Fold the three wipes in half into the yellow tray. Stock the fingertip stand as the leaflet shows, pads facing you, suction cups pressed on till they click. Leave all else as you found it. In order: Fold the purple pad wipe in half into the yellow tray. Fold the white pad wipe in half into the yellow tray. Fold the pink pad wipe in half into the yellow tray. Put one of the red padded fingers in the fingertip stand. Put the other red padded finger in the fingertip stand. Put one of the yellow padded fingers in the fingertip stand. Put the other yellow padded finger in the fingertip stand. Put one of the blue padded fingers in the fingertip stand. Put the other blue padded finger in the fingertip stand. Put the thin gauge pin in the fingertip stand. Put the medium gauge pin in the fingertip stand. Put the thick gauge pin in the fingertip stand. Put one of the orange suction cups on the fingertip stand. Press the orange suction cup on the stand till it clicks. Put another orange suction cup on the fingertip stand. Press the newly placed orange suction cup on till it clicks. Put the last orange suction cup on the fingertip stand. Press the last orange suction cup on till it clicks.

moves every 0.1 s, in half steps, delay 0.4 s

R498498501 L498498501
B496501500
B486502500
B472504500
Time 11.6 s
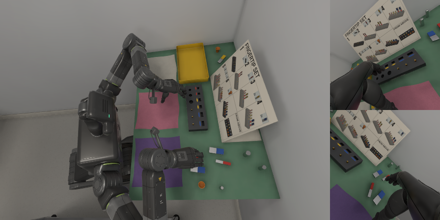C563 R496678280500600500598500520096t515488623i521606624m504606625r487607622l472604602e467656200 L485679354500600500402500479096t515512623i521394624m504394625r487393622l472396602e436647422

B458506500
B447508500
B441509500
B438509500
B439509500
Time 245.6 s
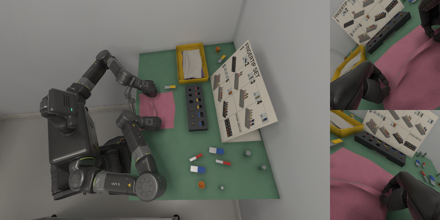C563 R457710333500598518600500499000t515541623i516556624m506545563r490543556l478541551e463662252 L449710380501600505400501500000t515462622i516444624m506457573r490460565l479461559e376681438

Rt501512496i502489496 L504500500501500521500t499511503m500500502r500501503l500500502
R499498498t501509497i501492497 L497498499500500500500t500512503m500500502
Lt500510502i499492502m500500502r500500502l500500502
L493500500500500488500t500507501i499493502
Ri501492498 Li499496501
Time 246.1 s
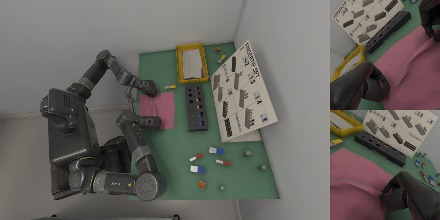C563 R457709333500598518600500499000t515541623i516556624m506545563r490543556l478541551e463662252 L450710380500600505400500500000t515459622i517447623m506457570r490460562l479460556e377681437

hold
Rt501506499i501496499r500501499
Rt500505499r500500499 L502504499t500504501
L509504499i500499500
Rt500505498m500500501 L513504502
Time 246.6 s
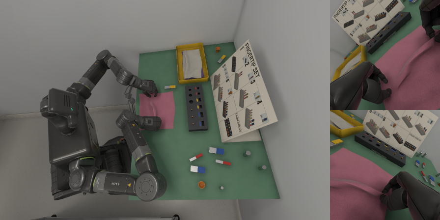C563 R457709333500598518600500499000t515541623i516556624m506545563r490543556l478541551e463661252 L450709380501600505400501500007t515469624i515438626m507457574r491460566l479461559e377681437

Rr500500501 L515504502t500501501i500500499
Rl500500501 L515504502t500498500i500501500
L515504502t500495499i500501500
L515504502t500492499i500501500
L518504503t500489498
L518502503t500487498
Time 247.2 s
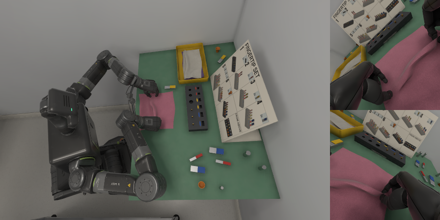C563 R457709333500598518600500499000t516541624i517557625m506545563r490543556l478541551e463661252 L452709380500600505400500500013t515475626i515437626m507457574r491460566l479461559e378681437

L517502501t500486497
Lt500487497
Lt501490497
L500500500
hold
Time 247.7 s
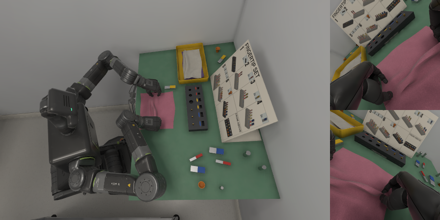C563 R457709333500598518600500499000t516541623i517557625m506545563r490543557l478541552e463662252 L455709380500600505400500500012t515474626i515439625m507457574r491460566l479461559e380681436

Lt500499500
L499498498t500501501
L499494498t500503501
L499488498
L499484498t500504501
L497484499
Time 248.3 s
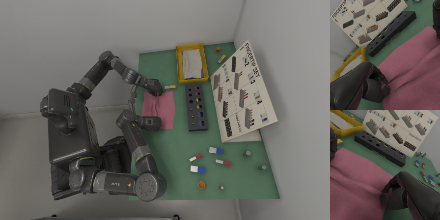C563 R457709333500598518600500499000t516541623i517557625m506545563r490543557l478541552e463661252 L457709381500600505400500500000t516462623i516440625m507457574r491460566l479461559e381681435

L497486499t500503501
L499486498
L499488498
L499490498
hold
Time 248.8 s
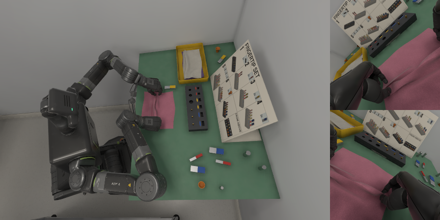C563 R457709333500598518600500499000t516541623i517557625m506545563r490543557l478541552e463661252 L457707381500600505400500500003t515466624i515439625m507457574r491460566l479461559e381680435

hold
hold
L493496500501500495500t500504500i500496500
L487496501500500488500
L479496503500500484500
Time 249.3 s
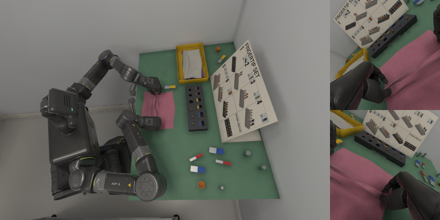C563 R457709333500598518600500499000t516541623i517557625m506545563r490543557l478541552e463661252 L457705381500600505400500500004t515467625i515439625m507457574r491460566l479461559e382679435

L477498504499500482500
L477500504501502483500
L480502502501502486500
L484504500501502490500
L488508500
L493508500501500497500
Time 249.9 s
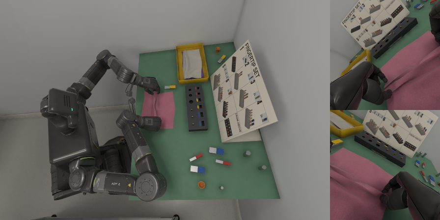C563 R457709333500598518600500499000t516541623i517557625m506545563r490543557l478541552e463661252 L454704381510599505400510500010t515471625i516435625m507457574r491460566l479461559e376681438

L495508499
L496508498
L496506498
hold
hold
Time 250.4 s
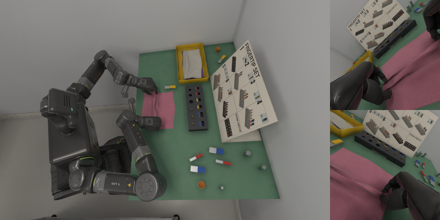C563 R457709333500598518600500499000t516541623i517557625m506545563r490543557l478541552e463661252 L451706382518598505402518501010t515471625i516435625m507457574r491460566l479461559e371683440

L499498498
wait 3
L499500498
L499502498
L499504498
L496504498
L489504497
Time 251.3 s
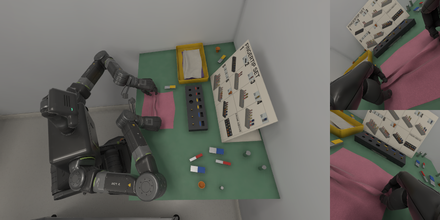C563 R457709333500598518600500499000t516541623i517557625m506545563r490543557l478541552e463661252 L451708382517598505402517501010t515471625i516435625m507457574r491460566l479461559e370684440

L484504496
L479502496
L479502496t500504501
L477504497t500505501
L478504494t500506501
